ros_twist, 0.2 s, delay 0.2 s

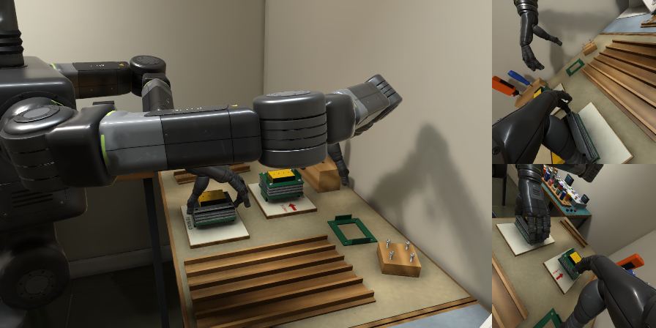R 568 -238 147, 0 3 -100, -5 100 3, 96, tips 15 -25 117, 21 93 125, 4 99 125, -13 116 116, -28 111 97. L 362 -124 68, 6 -3 -100, -89 44 -7, 96, tips 15 21 119, 21 -113 120, 4 -86 125, -13 -114 118, -28 -111 97. Base. Camera -34 -768 529, 54 73 -42, 81 -59 0

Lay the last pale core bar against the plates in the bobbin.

right_twist: {linear: {x: 0.000, y: 0.000, z: 0.000}, angular: {x: 0.00, y: 0.00, z: 0.00}}
right_gripper: {position: 0.096}
right_thumb: {thumb_x: 0.000, thumb_y: 0.000, thumb_z: 0.000}
right_index: {index_x: 0.000, index_y: 0.000, index_z: 0.000}
right_middle: {middle_x: 0.000, middle_y: 0.000, middle_z: 0.000}
right_ring: {ring_x: 0.000, ring_y: 0.000, ring_z: 0.000}
right_little: {little_x: 0.000, little_y: 0.000, little_z: 0.000}
left_twist: {linear: {x: 0.000, y: 0.000, z: 0.000}, angular: {x: 0.00, y: 0.00, z: 0.00}}
left_gripper: {position: 0.096}
left_thumb: {thumb_x: 0.000, thumb_y: 0.009, thumb_z: 0.001}
left_index: {index_x: 0.000, index_y: 0.000, index_z: 0.000}
left_middle: {middle_x: 0.000, middle_y: -0.025, middle_z: 0.001}
left_ring: {ring_x: 0.000, ring_y: 0.000, ring_z: 0.000}
left_little: {little_x: 0.000, little_y: 0.000, little_z: 0.000}
cmd_vel: {linear: {x: 0.000, y: 0.000}, angular: {z: 0.00}}
